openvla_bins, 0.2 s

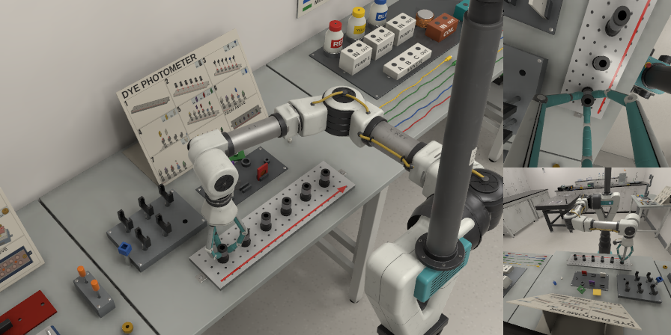R -74 206 1627, 1 67 74, 53 63 -57, 18, tips 0 -14 199, 14 8 199, -13 8 199. Base. Camera 1406, 0 -67 -75

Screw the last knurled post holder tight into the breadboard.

128 128 128 128 174 179 27 128 128 128 128 128 128 128 128 128 128 128 128
